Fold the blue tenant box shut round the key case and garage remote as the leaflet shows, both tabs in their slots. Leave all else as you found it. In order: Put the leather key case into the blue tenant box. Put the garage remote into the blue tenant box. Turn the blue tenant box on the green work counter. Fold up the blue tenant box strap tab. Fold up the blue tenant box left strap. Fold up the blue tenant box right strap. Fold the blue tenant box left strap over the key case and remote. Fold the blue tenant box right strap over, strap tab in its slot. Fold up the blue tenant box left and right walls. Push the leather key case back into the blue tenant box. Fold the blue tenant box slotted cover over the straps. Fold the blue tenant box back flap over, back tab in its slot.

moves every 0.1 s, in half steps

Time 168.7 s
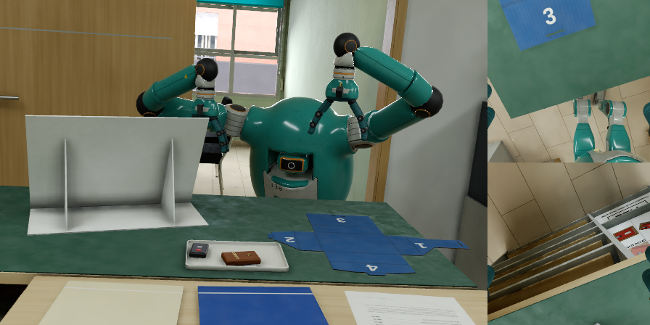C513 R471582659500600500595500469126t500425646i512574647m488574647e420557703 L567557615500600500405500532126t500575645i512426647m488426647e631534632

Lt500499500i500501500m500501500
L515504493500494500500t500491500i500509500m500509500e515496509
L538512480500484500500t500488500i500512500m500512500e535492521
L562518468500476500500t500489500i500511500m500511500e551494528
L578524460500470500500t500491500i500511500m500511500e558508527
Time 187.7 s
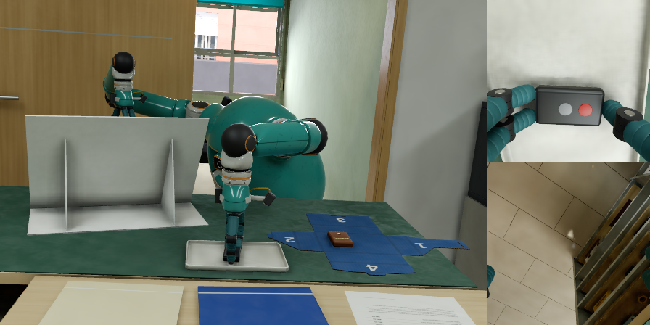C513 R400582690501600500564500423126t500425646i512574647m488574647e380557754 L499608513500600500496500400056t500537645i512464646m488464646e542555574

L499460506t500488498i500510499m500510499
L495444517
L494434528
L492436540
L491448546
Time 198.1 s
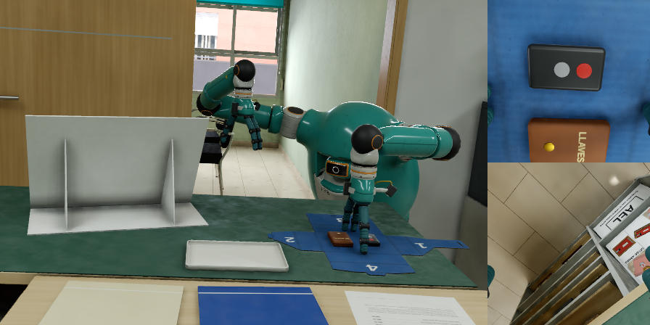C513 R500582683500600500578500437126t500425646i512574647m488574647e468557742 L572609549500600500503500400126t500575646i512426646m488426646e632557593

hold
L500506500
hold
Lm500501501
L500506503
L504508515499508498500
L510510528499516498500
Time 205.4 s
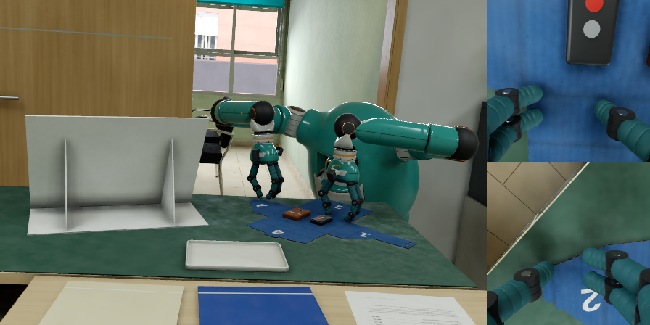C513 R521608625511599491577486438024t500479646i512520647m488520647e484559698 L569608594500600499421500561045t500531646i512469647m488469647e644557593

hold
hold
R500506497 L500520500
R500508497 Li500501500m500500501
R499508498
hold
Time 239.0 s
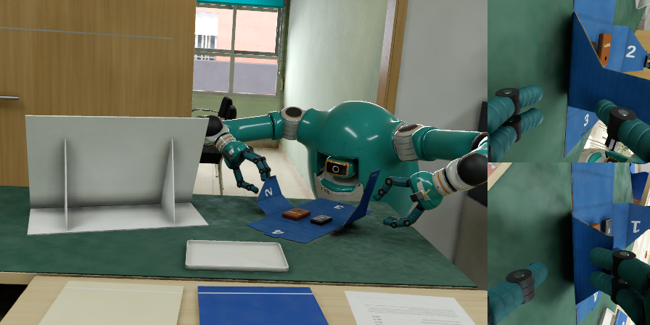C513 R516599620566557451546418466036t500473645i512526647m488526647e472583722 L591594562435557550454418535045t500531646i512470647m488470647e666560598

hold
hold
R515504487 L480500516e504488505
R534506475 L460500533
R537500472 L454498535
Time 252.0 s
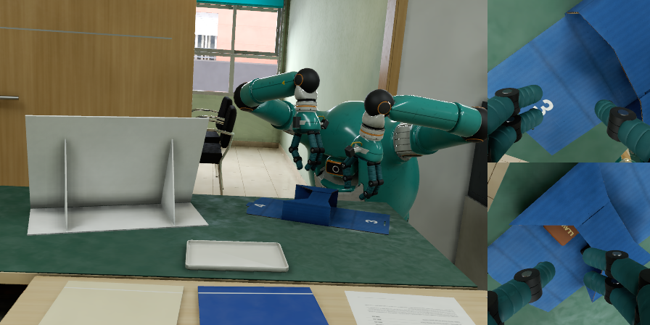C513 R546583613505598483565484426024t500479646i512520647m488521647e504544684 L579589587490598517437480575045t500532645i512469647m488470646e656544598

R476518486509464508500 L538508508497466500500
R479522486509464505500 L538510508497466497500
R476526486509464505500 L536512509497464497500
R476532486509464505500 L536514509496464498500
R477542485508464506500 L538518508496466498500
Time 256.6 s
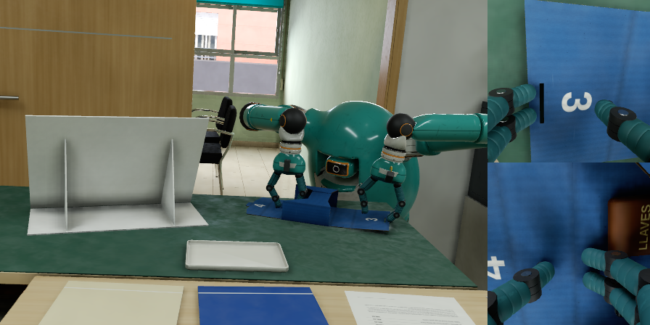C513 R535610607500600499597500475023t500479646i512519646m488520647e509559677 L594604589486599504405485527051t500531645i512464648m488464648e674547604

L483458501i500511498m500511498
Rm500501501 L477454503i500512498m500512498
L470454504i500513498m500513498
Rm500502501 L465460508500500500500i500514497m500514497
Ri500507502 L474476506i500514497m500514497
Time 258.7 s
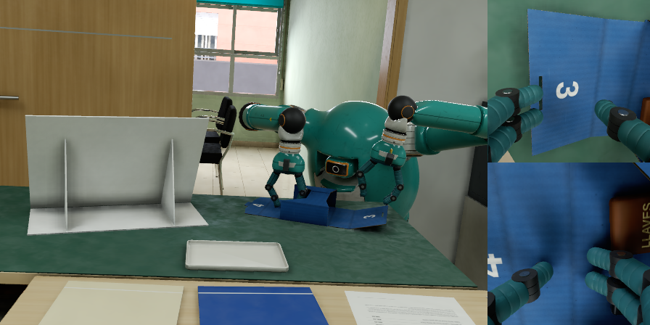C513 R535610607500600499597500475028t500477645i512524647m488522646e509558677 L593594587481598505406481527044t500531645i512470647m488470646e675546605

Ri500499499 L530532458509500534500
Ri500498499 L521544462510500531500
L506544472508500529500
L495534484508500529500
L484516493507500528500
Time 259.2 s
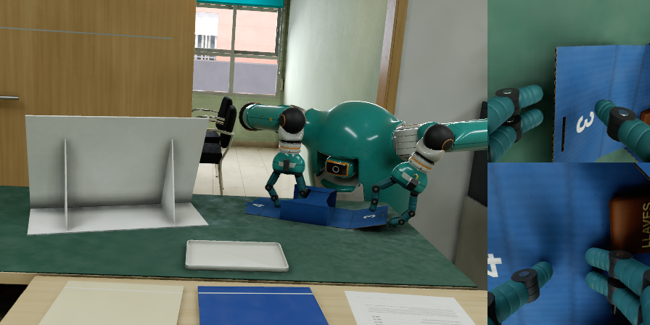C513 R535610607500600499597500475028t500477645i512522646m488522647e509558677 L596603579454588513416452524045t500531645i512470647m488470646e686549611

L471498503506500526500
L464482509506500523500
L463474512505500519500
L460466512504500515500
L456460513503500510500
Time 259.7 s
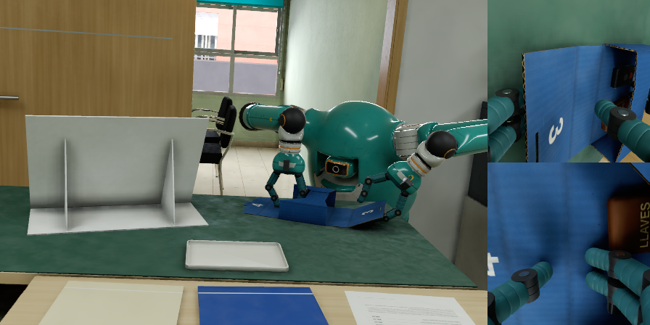C513 R535610607500600499597500475028t500477645i512522646m488522647e509558677 L586598581438576518427435521045t500531645i512469647m488469647e686549611

L455454514502500506500
L453448515501500504500
L447448515502500509500
L439448517503500513500
L434456517505500519500i500501500
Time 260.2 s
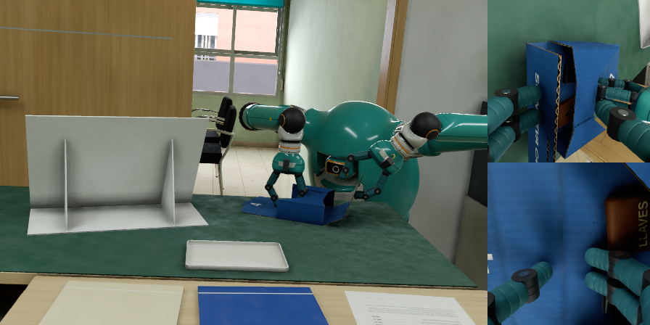C513 R534610607500600499597500475027t500477645i512522646m488522646e508558677 L572584585432571519432429520046t500531645i512469647m488469647e679548606

L433470519508500522500m500502500e474492487
R503508500500500497500 L441486517508500522500e478496489
R503520500501498494500 L450500515505498522500
R501522502499498486500 L472518507504498517500
R498520501494500474500 L494528499503500510500
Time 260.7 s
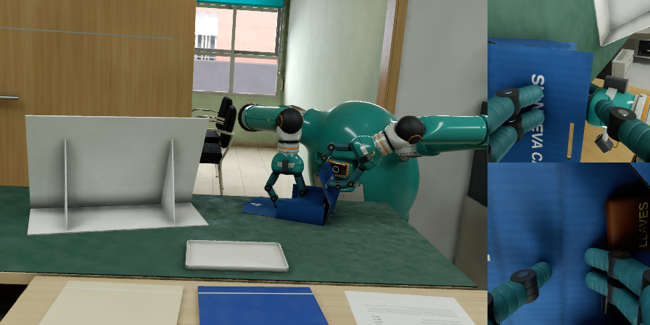C513 R535610607505600498597495476028t500477645i512522646m488522646e507560678 L558581589420556522446417515044t500531645i512470647m488471646e674548604

R497520503493500467500 L511534494
R497520503493498467500 L518536493499500498500m500499501
R501522502494498471500t500499502 L524538491498500491500m500499500
R503522500494500474500 L530546489497500484500m500496501
R504522499497500477500t500498503 L524548498495500478500t500496499i500499500m500498501
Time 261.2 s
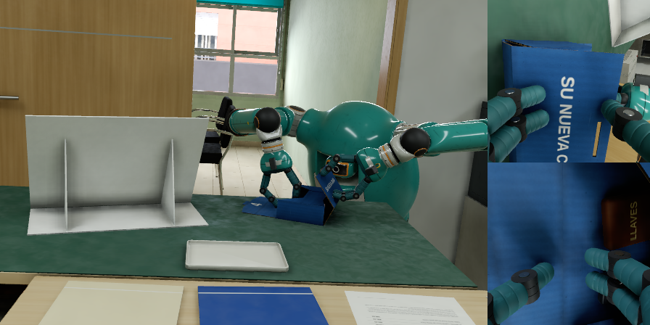C513 R533609607528595491593470477026t500479644i512522646m488522646e498565684 L564590588423559522443419516046t500535646i512471646m488473646e677550605

R504524499499500483500 L512532508493500475500t500495499i500502500
Rt500495504 L504516520492500471500t500498500i500499500m500498500
R507522499t500493504 L494508531491500466500t500498500
R507522499t500491504 L488508533489500465500
Rt500490504 L487510531489500465500m500499500
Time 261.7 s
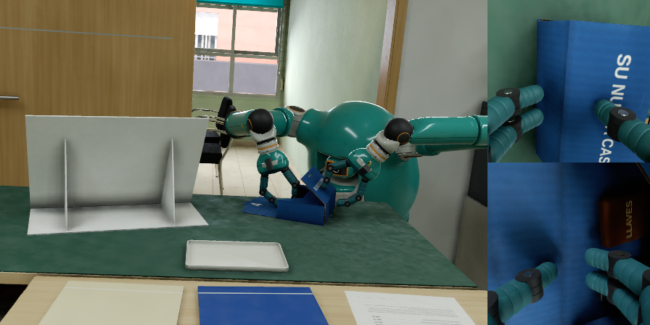C513 R533609607534593490591464477023t500482644i512522646m488522646e496567685 L564595594442580516423440522044t500531645i512470646m488470646e671548602

R507522499t500489504 L488514523492500468500
R506518501 L486518511493500472500
R499504506502500499500t500488503 L491518502495500481500
R490484513503500503500t500487504 L496520501
R469468528504500512500t500487503e483466517 L497518500t500502501
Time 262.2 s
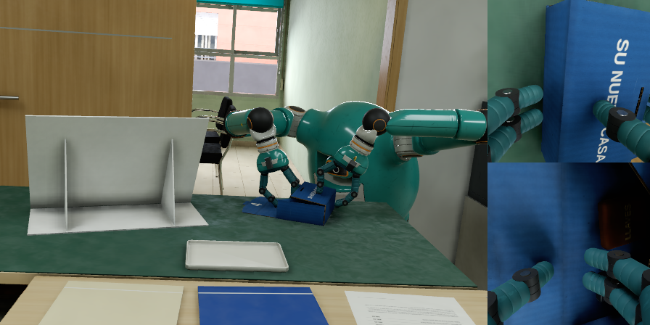C513 R532607609533594491591465477029t500474647i512521646m488520646e496566685 L563598597459590511413457524043t500530645i512470646m488470646e661545599

R447458543506502521500t500496501 L497512500t500502501
R438470551507502525500t500505498 L498510501
R440492546507502525500t500508497 L500512500
R457504533507500518500 Lt500502501
R480504514504500507500
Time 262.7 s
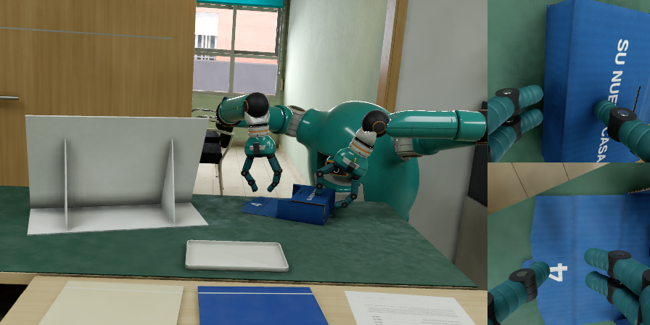C513 R518602620514599496596485475029t500476646i512522646m488522646e489559693 L563599597458590511413457524044t500531645i512470646m488470646e661546599

hold
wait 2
Lt500501501
hold
R496502498
hold
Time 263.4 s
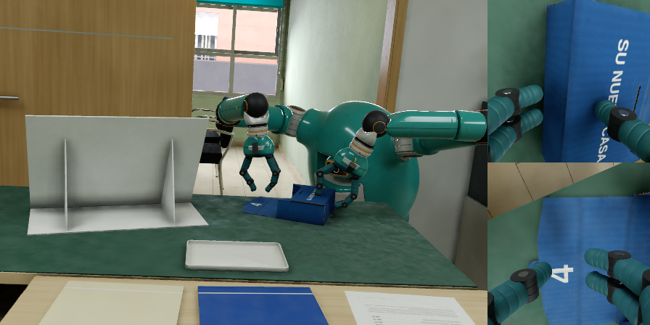C513 R517602620514599497596486474028t500477645i512522646m488522646e489559693 L563599597458590511413457524045t500532645i512470646m488470646e661546599

hold
R498500501 L497510500
R492500512500504500500 L497506500
R485502520500508500500 L497502500500502497500
R489502514500506500500 L491502502500504497500t500502501
L485502504502506499500e482492497
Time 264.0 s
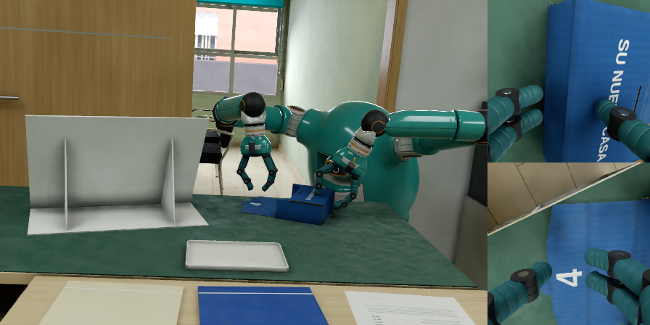C513 R515602623513599496595486471028t500477645i512522646m488522646e486559696 L562599597459591512413458526045t500532646i512470646m488470646e660546599

R500500500 L485504504500506500500t500501501
L490508503500504500500
L494510502
L498514501
L498516501500502497500
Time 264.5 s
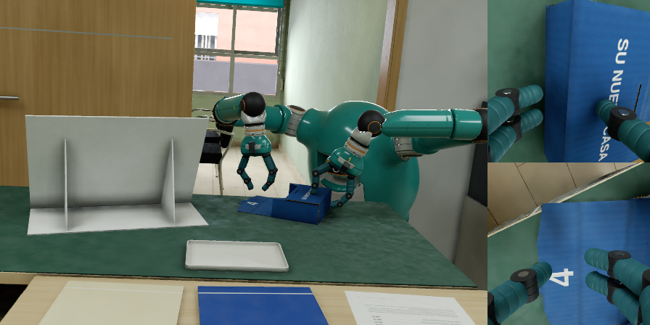C513 R515602623513599496595486471028t500477645i512522646m488522646e486559696 L560599598459590513414457528046t500533646i512470646m488470646e658545598

Lt500499500
Lt500499500
hold
R496504501 Lt500499500
R486512509500502500500t500505499i500497499m500497499
R477524513500504500500t500502500i500498500m500498500
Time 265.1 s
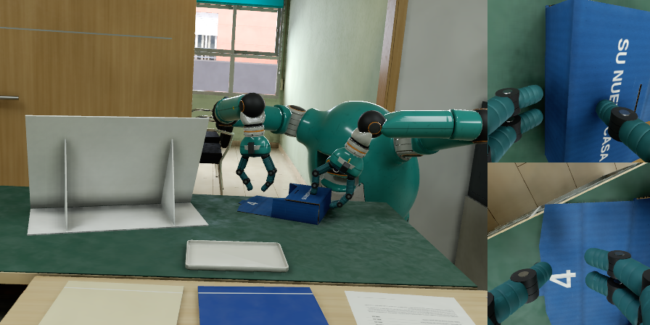C513 R514603624513599496595486470027t500477645i512521646m488522646e485560697 L560599598458590513415456528046t500533646i512470646m488470646e658545598

R482530510t500506498i500496499m500495499 Lt500498500
R493530504t500500501i500500501m500499501
R500526500t500504499i500498500m500497500
R499518498t500498501i500501501m500501501
R499510498
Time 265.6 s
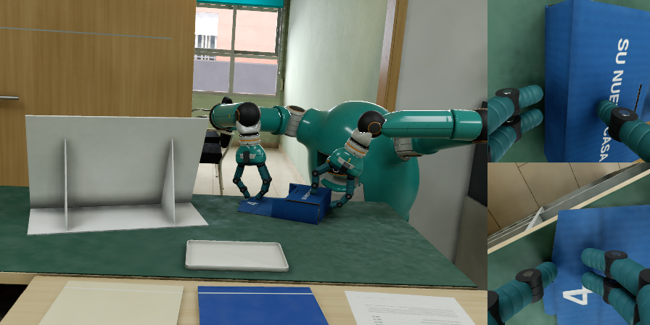C513 R512610626513599496594486469020t500482645i512519646m488518646e483563699 L560599598458590513415456528046t500533645i512470646m488470646e658545598

Lt500498501
Rt500497501
Rt500497501 Lt500497501
Rt500496501
L498518501
Rt500496502 L500524500
R503504497t500496502 Lt500497500
R509504495e503492497
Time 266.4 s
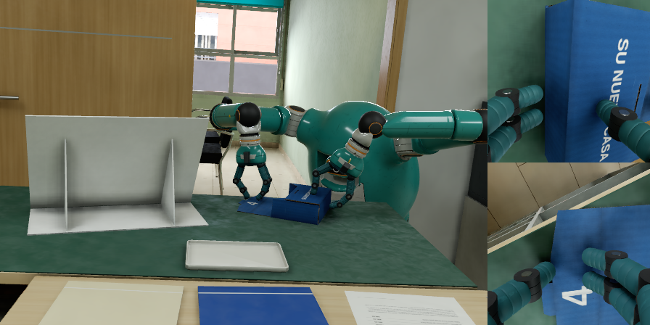C513 R512610626513599496594486469023t500479646i512520647m488519647e483563699 L560599598457590513415455528046t500533646i512470646m488470646e659545598

R513506494t500497501e505494493
R513506494 Lt500496500
R516506495
R516506495500502497500t500502500
R511506494
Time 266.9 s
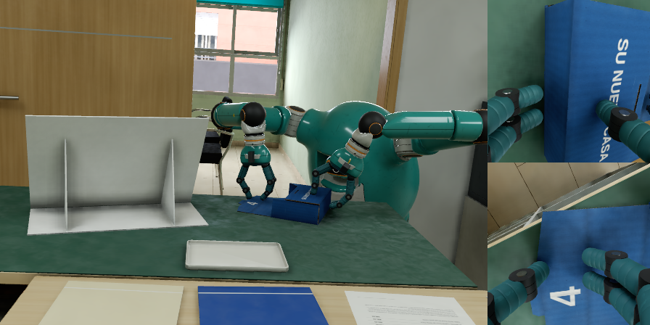C513 R515609625512599496594487468029t500473647i512520647m488519647e484562697 L560599598457589513415455528046t500532645i512470646m488470646e659546598

R507504496t500506499 Lt500495500
R507496496499498496500t500508498
R510484497498498494500t500509498 Lt500495501
R516474495t500511497
R524470491499500498500t500513497
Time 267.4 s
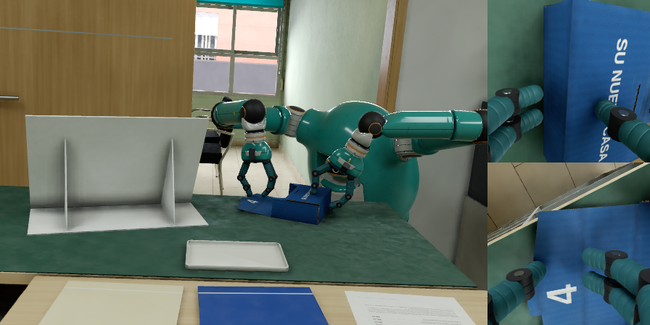C513 R516606625514599495594486468032t500470647i512520647m488519647e485561697 L559599598457589513415455529045t500532645i512470646m488470646e659546598

R528474490503500510500t500515496
R530478489508500519500t500518496 L501524502
R525488490506498513500t500520495
Rt500522494
Rt500523493 Lt500497500
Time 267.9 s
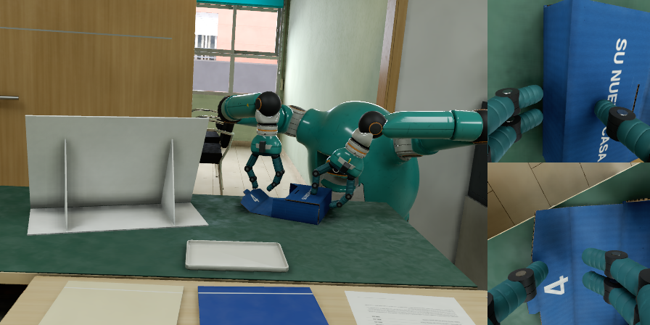C513 R520601623503600499595497468021t500481645i512520647m488519647e490556692 L560599598457589513415455528044t500531646i512470646m488470646e659546598

Rt500505498
R494500499t500498502i500496500m500496500
R478498505498500494500t500497502i500496499m500496499
R462494510497500490500t500496503i500497500m500496500
R446496516495500484500t500502500i500496499m500495499
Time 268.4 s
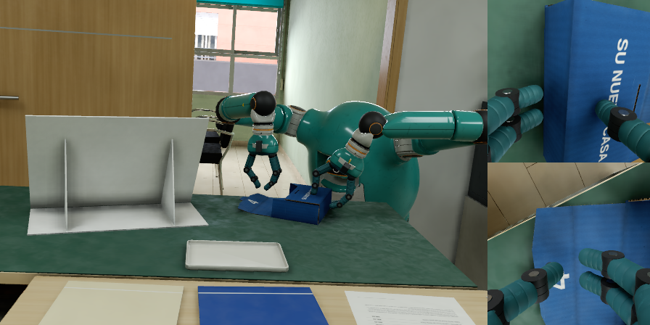C513 R517601624507600498595493469013t500486644i512516646m488516646e487557695 L560599598457589513415455528045t500532645i512470646m488470646e659546598

R439500514494500479500t500509497i500491497m500491497
R441512491494500479500t500498501i500499500m500499500e479514525
R452524467495500484500m500502501
R468534467495500481500
R484538480493500475500t500497501
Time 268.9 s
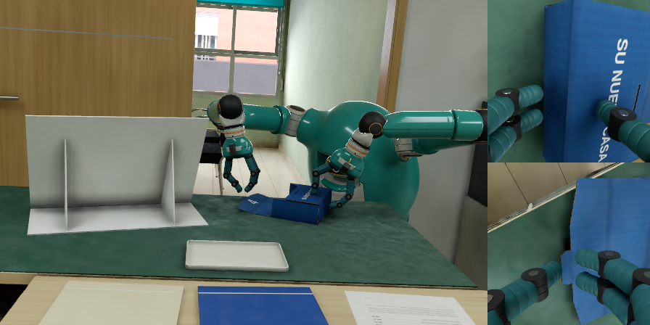C513 R504605621525596492592474469012t500485645i512514646m488514646e483562699 L560599598457589513415455528045t500532645i512470646m488470646e659545598

R498528488492500478500
R512518490493500485500
R518510490498500494500 Lt500496501
R518506493501500504500
R518506493505500516500
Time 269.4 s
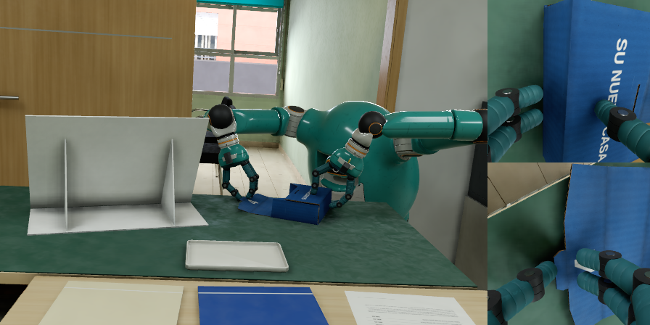C513 R506609619534593488588464470017t500480646i512515646m488515647e482567700 L559599598457589513415455528044t500531645i512470646m488470646e659545598

R518508493510500528500t500504499
R515510493514500533500t500506499
R513512494514500533500t500507498
R511512494511498532500t500509498
R509510495510498531500t500507498m500499500
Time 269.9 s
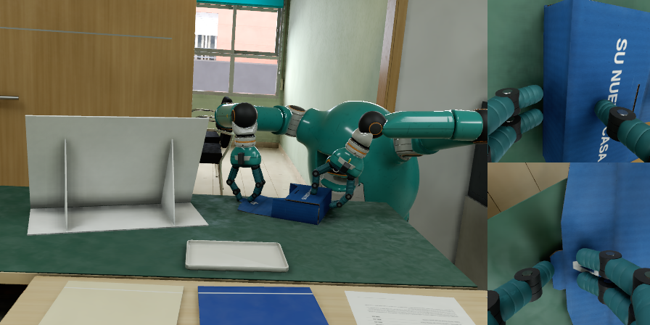C513 R507610619506600498595494468019t500479647i512515646m488514646e489561692 L559599598457589513415455528044t500531646i512470646m488470646e659545598

R513508494507500518500t500508497i500498499m500497499
R515506493t500506498i500496499m500497499
R516504495498500494500t500506498m500497500 Lt500496500
R518502493496498488500t500507498i500499500m500499500
hold
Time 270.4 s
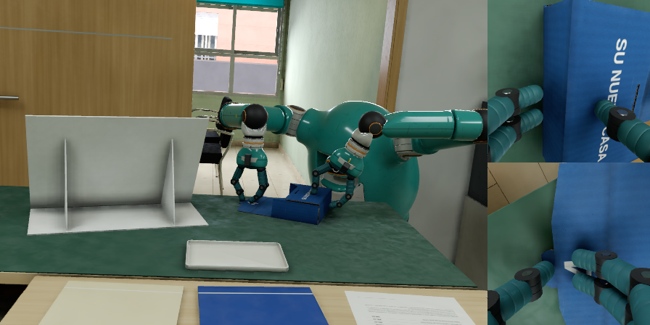C513 R510610618501600499595499468016t500478647i512511645m488510645e491561690 L559599598457589513415455528044t500531646i512470646m488470646e659545598

Rt500507498i500504501m500505501
Rt500510498i500504502
Rt500511497
R509506495500500497500t500513497i500502501 Lt500497500
Rt500515496
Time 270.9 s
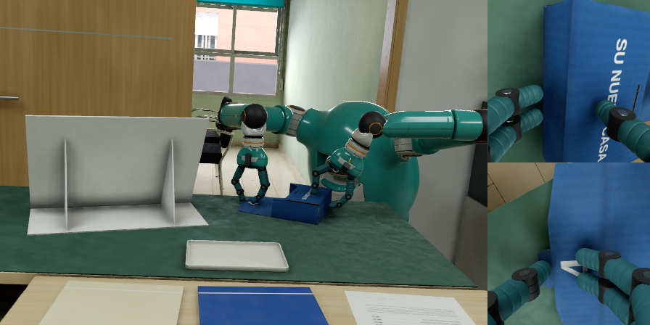C513 R510610618502600499595498468022t500476647i512514647m488514646e491561690 L559599598457589513415455528044t500531645i512470646m488470646e659545598

R500502497500500500500t500517495 L500502497500500500500
Rt500518495
Rt500516495
L498504501t500501501
Rt500511495 Lt500502501
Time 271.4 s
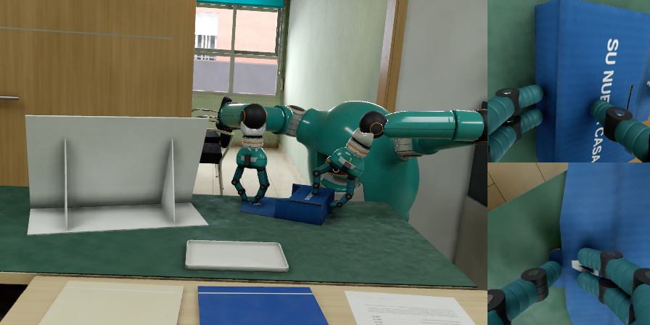C513 R509610618501600499595498468013t500485646i512516647m488515646e491561690 L559599598456589513416454528041t500527645i512470646m488470646e659545599

R504502499 Lt500503501
L500506500t500504501
R512506496500498497500t500509496 L498518501501500494500t500505501
R519508495t500508496i500498499 L498530504500502490500t500505501
R519508495499498496500 L500532503t500504501
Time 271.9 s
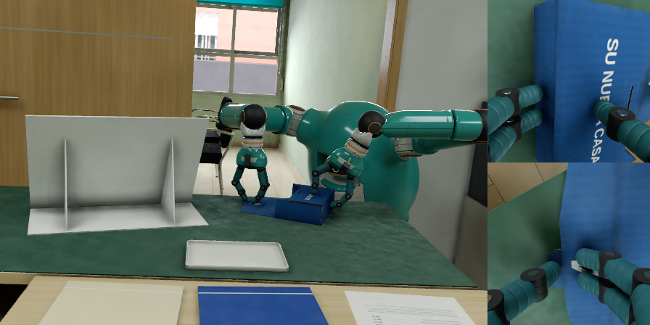C513 R510610617502600499595498468013t500483646i512514646m488514646e491561690 L559599598458590513415456529044t500530645i512470646m488470646e658545598

Rt500510496
R510506497i500501501 Lt500503502
Rt500513496i500501501 L498530504501500492500
Rt500514495m500502501
Ri500502501
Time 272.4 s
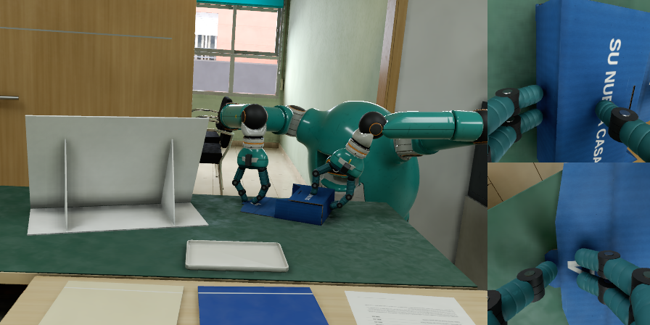C513 R511610617503600499595497468015t500481646i512514646m488514646e491561690 L560599598457589513415455528045t500532645i512470646m488470646e659546598

R510506497503498500500t500515495
R511504494504498505500
R511502494505498509500
R512502496504500512500t500516494i500503501 Lt500502503
R512500496503500510500
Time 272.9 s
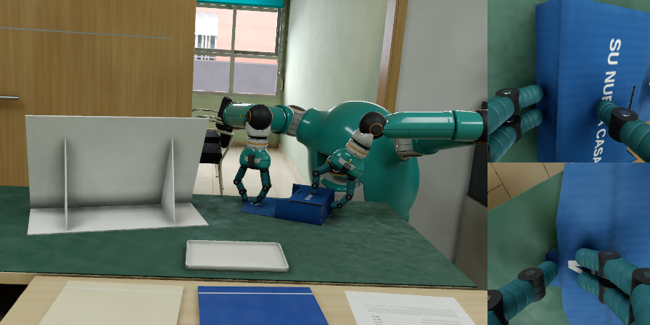C513 R511610617495600502595505468015t500482646i512514646m488515646e494560688 L560599598457589513415455528045t500532645i512470646m488470646e659546598

R513498494
R513496494500498497500t500516493i500503501
R515496493t500517493
R519498492498498491500i500499500m500499500
R521500491496498488500t500518492
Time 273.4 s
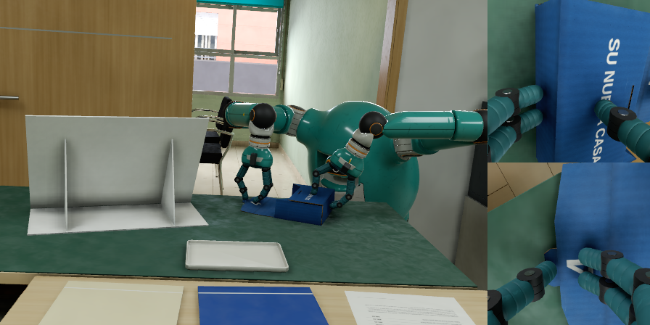C513 R511609617495600502595506468019t500480647i512517647m488516647e495559687 L560599598457589513415455528044t500531646i512470646m488470646e659546598

R519504492494498487500t500520492
R518508493496498485500t500522491
R518510493t500524491
R518510493498498491500t500525490
Rt500526489 Lt500503502
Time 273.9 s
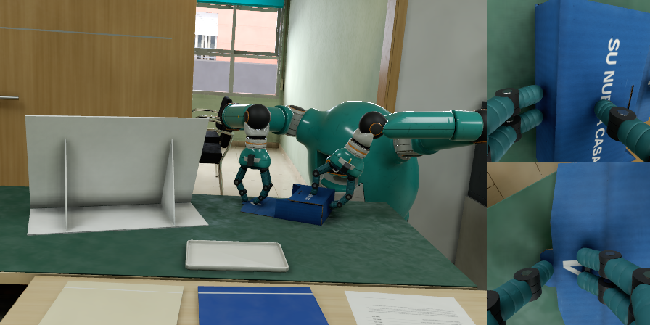C513 R512610617501600500595499468020t500478647i512515647m488514647e492561689 L560599598457589513415455528044t500531646i512470646m488470646e659546598

R518506493t500527488m500501500
Rt500528488
Rt500529487
R518506493t500530486
R509506495498498494500t500531486
R499504498t500532485 Lt500504502
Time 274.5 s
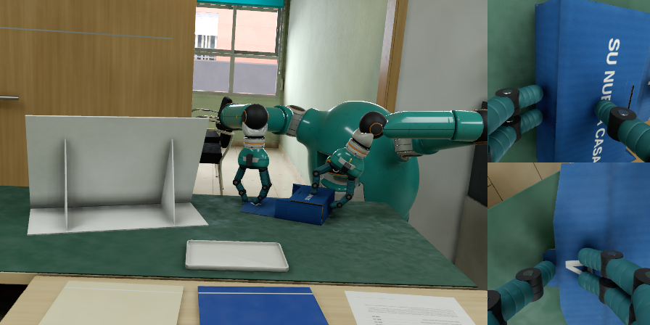C513 R511610617503600499595497468017t500481646i512516647m488515647e492562689 L560599598457589513415455528044t500531646i512470646m488470646e659546598

R488502502496498488500t500531484i500498499
R485502504494498479500
R487500503492498471500
R490500500489498465500t500517490 Lt500503502
R494500499488498463500t500512493m500499500
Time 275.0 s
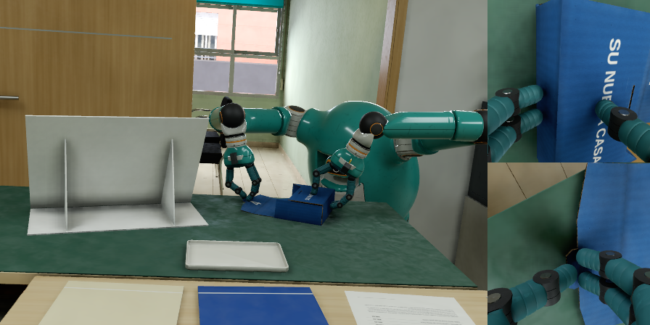C513 R505610619524597492592474469000t500499638i512515646m488516647e485566696 L560599598457589513415455528045t500532646i512470646m488470646e659546598

R499500498488498463500t500507496
R499500498488498463500t500503499i500500501e482524525
R499502498489500465500t500500501
R499502498491500476500t500497503
Rt500494504
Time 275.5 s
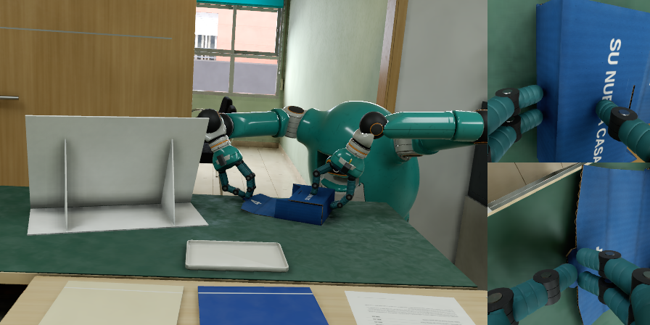C513 R505609619549586484581449473000t500498640i512515647m488515647e481572702 L560599598457589513415455528045t500532646i512470646m488470646e659546598

Rt500492504 Lt500502501
Rt500491504
Rt500491503
Rt500492503
R496502498502500499500t500491502i500503500m500503500 L495528504t500500502
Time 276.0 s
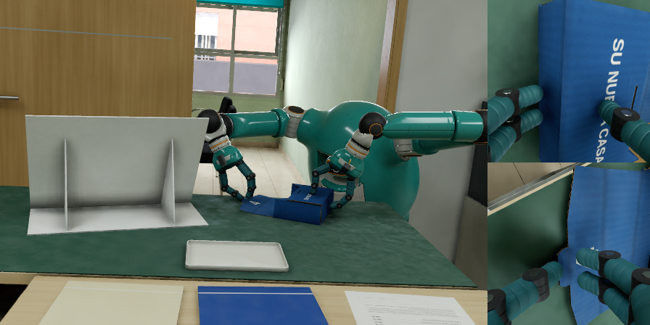C513 R505609619549586484581448473012t500486645i512515647m488515647e481572702 L560600598457589513415455528047t500534645i512470646m488470646e659546598

R499500498499500496500t500492501
R499498498498500494500t500496500 Lt500498501
R496502498499500496500t500497500 Lt500497501
Rt500499500
Rt500500499 Lt500496501
Rt500500499
Rt500501500
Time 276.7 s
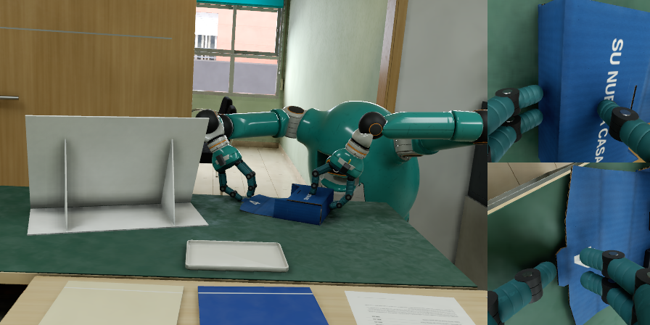C513 R505608619552584483580446474019t500481645i512518647m488518647e481573702 L559600598457589513415455528047t500533646i512470646m488470646e659546598

Lt500495501
Rt500500501
Lt500495501
hold
Lt500494500
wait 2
Lt500494500
Lt500494500
R501502494504500507500t500497500i500502500m500502500
R507502489508500522500t500496500 Lt500493500
R511502488511500532500
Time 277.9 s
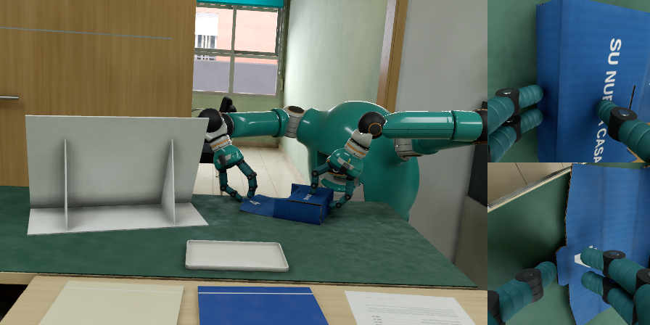C513 R506608618545588485584453473022t500480645i512519647m488519647e482571700 L559599598457589513415455528045t500532646i512470646m488470646e658546598

R512502490512500534500t500497500
R511504491511500532500
R512506493511500532500t500501500
R512504493509500524500 Lt500493500
R512502493503500510500
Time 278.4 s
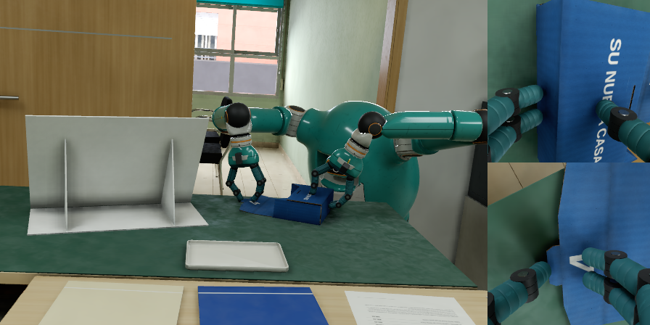C513 R508609617518598495593482470027t500475646i512520647m488520647e488564693 L559599598457589513415455528045t500532646i512470646m488470646e658546598

R512502493t500504499
R515500493t500506499
R511498494t500505499 Lt500493500
R507492496 Lt500492500
R509486495t500508498
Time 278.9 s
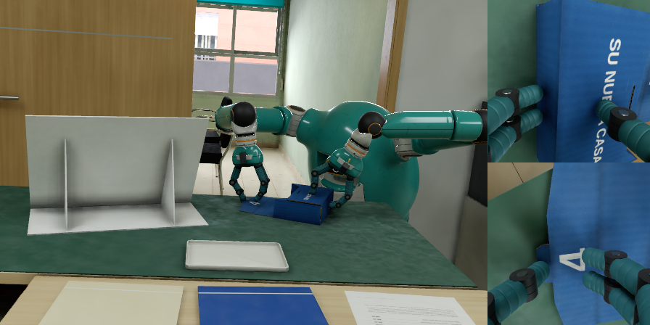C513 R510608616516599495594483469028t500474647i512520647m488520647e489563692 L559599598457589513415455528045t500532646i512470646m488470646e658546598

R513478494500500500500t500509498
R519474492t500510498
R524472491502498499500t500512497e515478487
R530474489504498507500t500513496e525468483
R531478488506500521500t500507498e535466474
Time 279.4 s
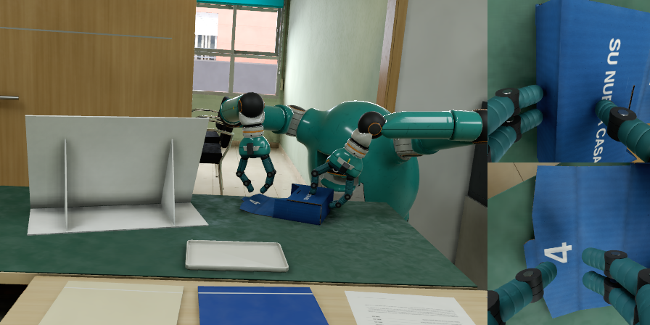C513 R515601615512599496594487470019t500483645i512520647m488520647e493558689 L559599598457589513415455528045t500532646i512470646m488470646e658545598

R521484491507502518500t500497501e532478476
R506496495504500507500t500494502
R497500497501500502500 Lt500491499
hold
hold
